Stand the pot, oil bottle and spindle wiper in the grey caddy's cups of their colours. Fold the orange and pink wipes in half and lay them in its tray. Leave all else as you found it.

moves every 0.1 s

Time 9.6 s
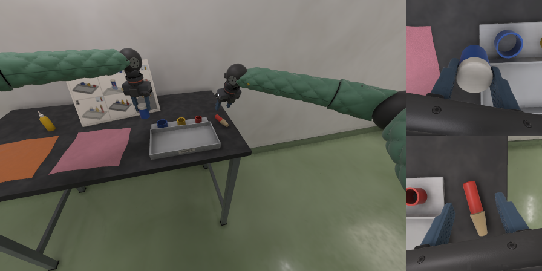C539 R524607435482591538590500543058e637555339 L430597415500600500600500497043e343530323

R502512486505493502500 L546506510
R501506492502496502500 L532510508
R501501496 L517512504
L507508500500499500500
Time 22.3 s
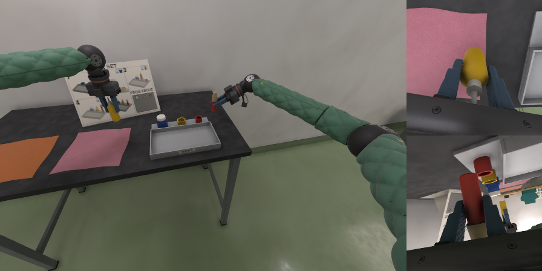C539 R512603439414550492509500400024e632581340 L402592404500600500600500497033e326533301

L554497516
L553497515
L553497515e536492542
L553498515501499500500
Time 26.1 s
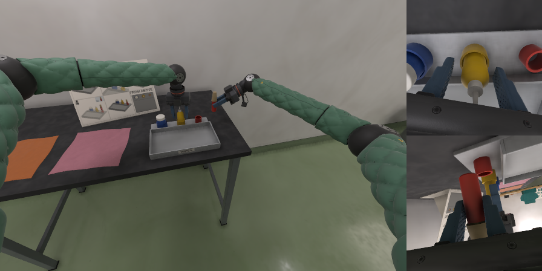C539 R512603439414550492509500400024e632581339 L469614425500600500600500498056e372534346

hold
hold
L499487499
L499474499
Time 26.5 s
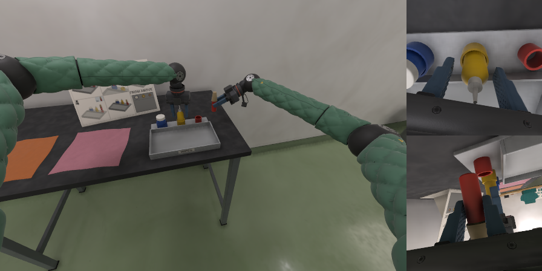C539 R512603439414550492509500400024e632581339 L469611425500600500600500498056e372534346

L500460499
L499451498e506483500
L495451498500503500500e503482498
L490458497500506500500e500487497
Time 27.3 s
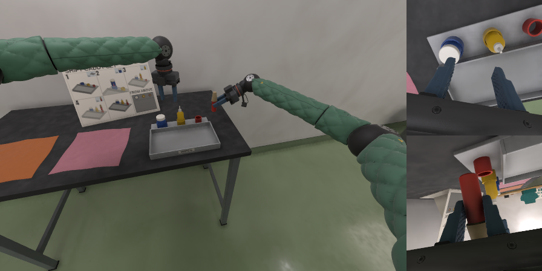C539 R512603439414550492509500400024e632581339 L457588423500600500596500472053e363525338

L469502493500519500500e485507491
R499498498 L469501493500519500500
R492498495 L470501493500518500500
R483499491 L470502493500518500500
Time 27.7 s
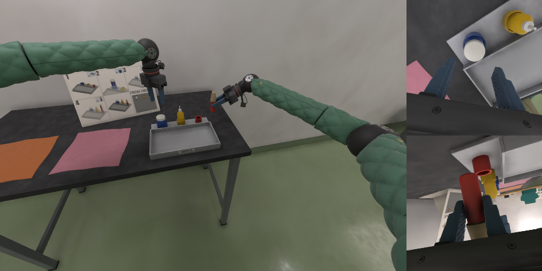C539 R509603438414550492509500400024e632581339 L443590420501600500584499446053e353528332

R476499489 L469502493500518500497
R474498489 L469502493500518501500
R473498488 L470502493500518501500e488506490
R474499488 L470501493500519500500e488504489
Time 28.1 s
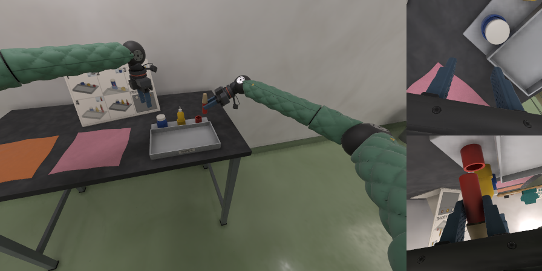C539 R498603433414551492509500400024e629582341 L430591418500600500567500425050e345531324

R479500490 L471501493500519500500
R484502492 L471501493500518500500
R490505495 L471501493500518500500
R493506496 L469501493500519501497
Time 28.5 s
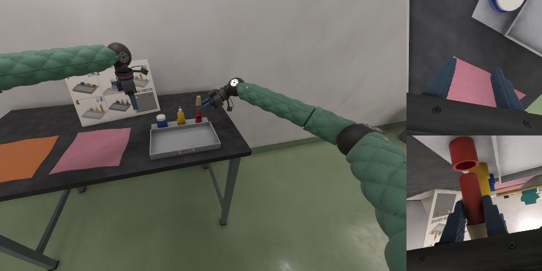C539 R491605431414551492509500400024e626583343 L417592415501600500543499410050e338533317

R497503498 L470502493500518501500
L470502493500518500500e490506489
L470502492500519500500e490505488
L470501492501519500500e491506489
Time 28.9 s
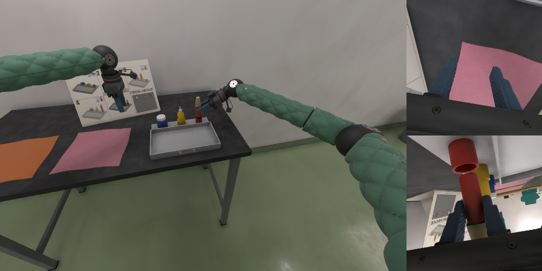C539 R491606431414550492509500400024e626583343 L404594412500600500516500401047e331535309

L470501493500518500500
L471500494500518500500
L471502493500518501497
L474502493500516501500
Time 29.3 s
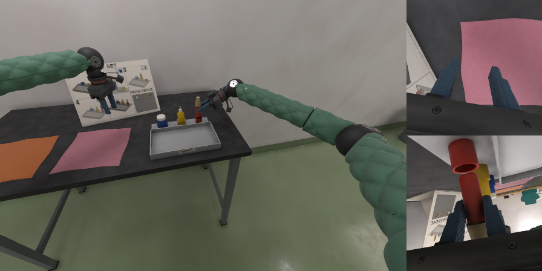C539 R491606431414550492509500400024e626584343 L391595410500600500490500401044e326538302

L481500495500512500500
L488499497500508500500
L494498498
hold
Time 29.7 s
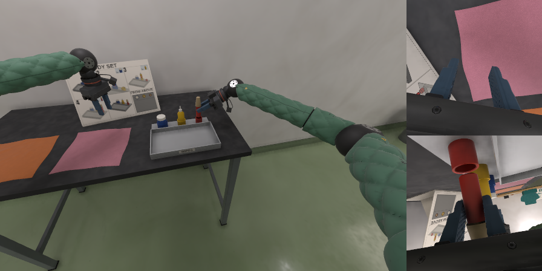C539 R491606431414550492509500400024e626584343 L386596409500600499480499402044e324540298

hold
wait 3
L503497498
hold
L502498499
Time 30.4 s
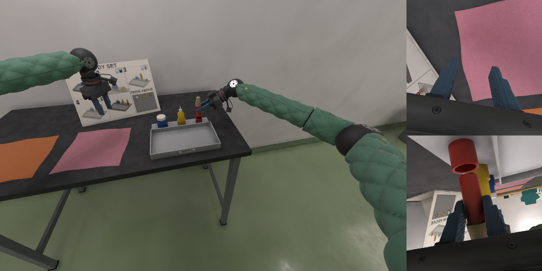C539 R491606431414550492509500400024e626584343 L387595409500600499480499402044e324540298

hold
hold
R501502499
R502505500500500499500
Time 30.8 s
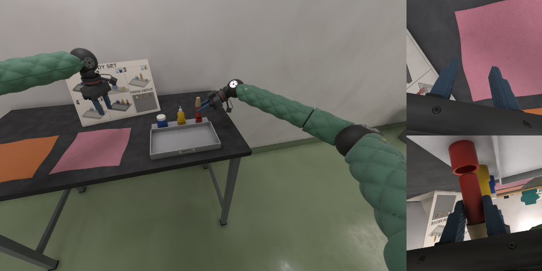C539 R491607431414551492509500400024e626584343 L387596409500600499480499402044e324540298

R502506500
R502506499
R501509498
R501511499
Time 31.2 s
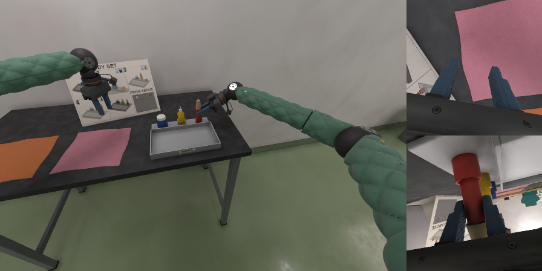C539 R491611431415551492510500400024e626585343 L387596409500600499480499402044e324540298

R501512499
R501511499500500500522
R501506499
hold
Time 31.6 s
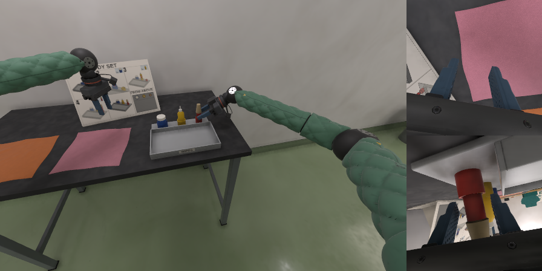C539 R491615431415551492510500400046e625588342 L387596409500600499480499402044e324540298

hold
R503497499
R511492500
R520486499
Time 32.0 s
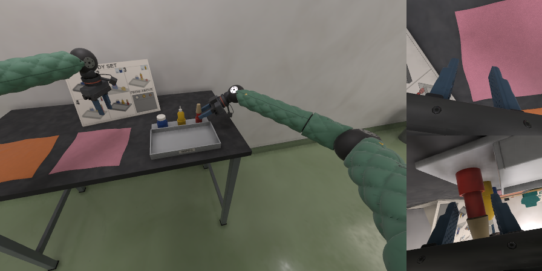C539 R494613432415551492509500400046e626587342 L387596409500600499480499402044e324540298

R528479493500501498500e515486495
R531474485500502495500
R521473472500503490500
R506478461499503485500
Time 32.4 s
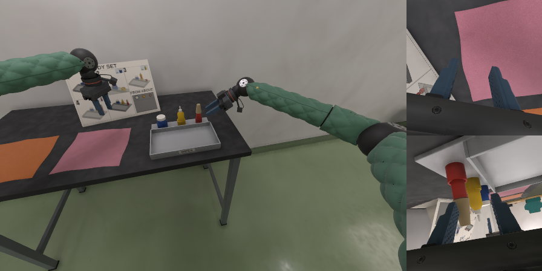C539 R503604423420560495506499400046e637578337 L386596409500600499480499402044e323540298

R494479459499504483500
R485483463499504482500
R474489471499504482500
R465491478499504482500
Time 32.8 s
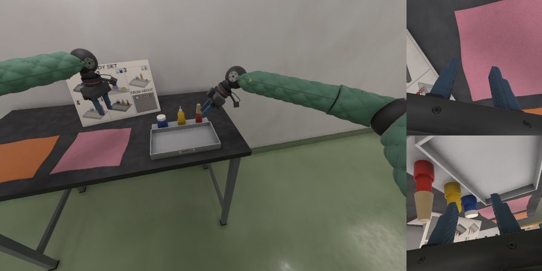C539 R495598409438579499499497400046e637559340 L386596409500600499480499402044e323540299

R459494485499504483500e453463529
R454496488499504483500e445465530
R453497490499504484500e438469529
R452497491499504485500
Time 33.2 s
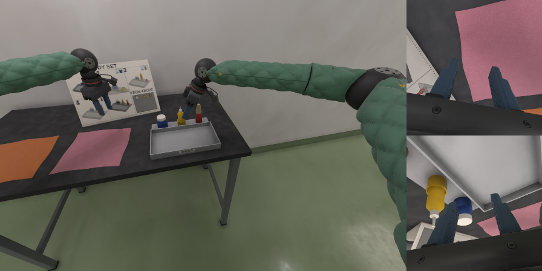C539 R476597405459591500492496400046e617543351 L387596409500600499480499402044e324540298

R453497492499504485500
R452496491499504484500
R453496491500504484500
R453497490500504484500
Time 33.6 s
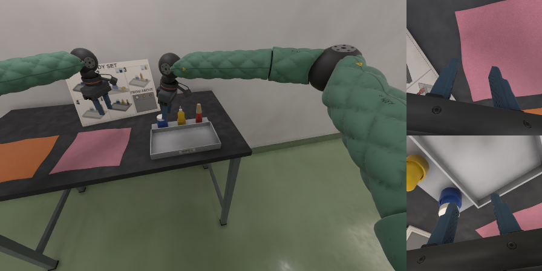C539 R455597401481598501485498401046e589532358 L387596409500600499480499402044e324540298

R455496491500504485500
R460496492500503487500e428488504
R470496493500503490500e443493501
R481497495500502494500e460499500
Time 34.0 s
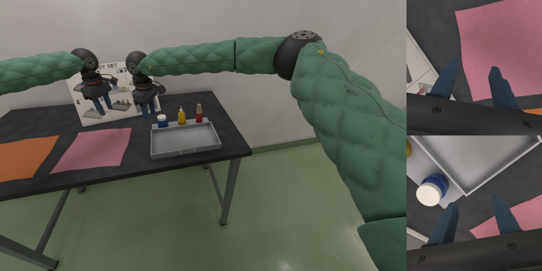C539 R440596399499600500480500402046e563524360 L388596409500600499480499402044e325540299

R492498498500501497500
hold
hold
hold
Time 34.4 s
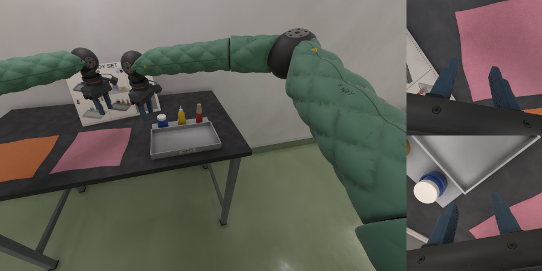C539 R439596398501600500480500402046e559523359 L388596409500600499480499402044e325539299

B500500501
B500505508
B499513522
B498521537
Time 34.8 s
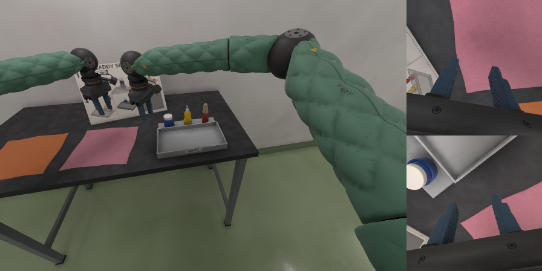C539 R437596398500600500480500402046e559523358 L386595409500600499480499402044e325540300

B497528550
B496534561
B495538569
B495540572
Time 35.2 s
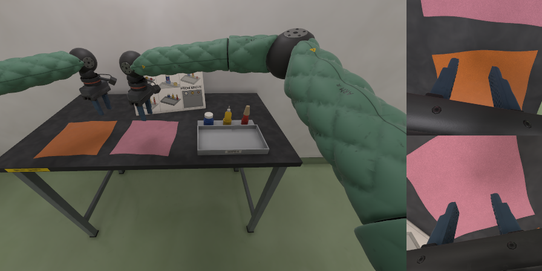C539 R438596398501600500480500402046e564523358 L387596408501600499480499402044e329540302

B495538569
B495535564
R504498499 B496530554
B498524543
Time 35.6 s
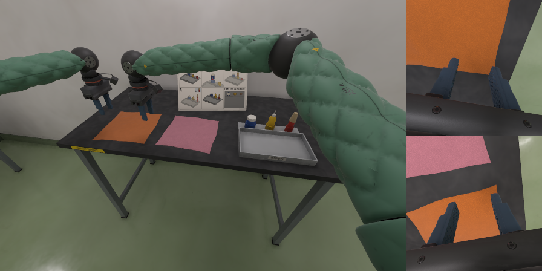C539 R439596398501600500480501402046e564523359 L388596409500600500480500402044e329539302

B499515527
hold
hold
hold
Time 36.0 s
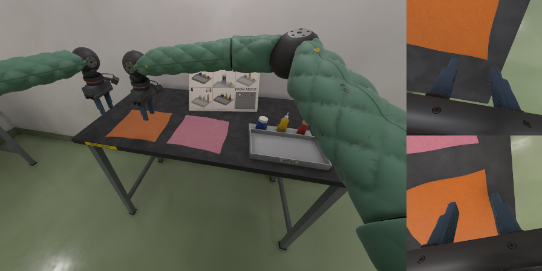C539 R440596399500600500480500402046e560523359 L389595409500600499480499402044e325539299

hold
hold
hold
hold
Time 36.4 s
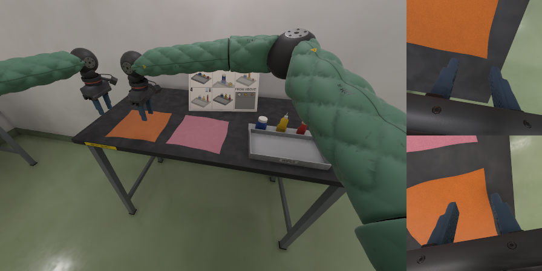C539 R438596398501600500480500402046e559523360 L387596409500600499480500402044e325540299

hold
hold
hold
R501503508 L501503507
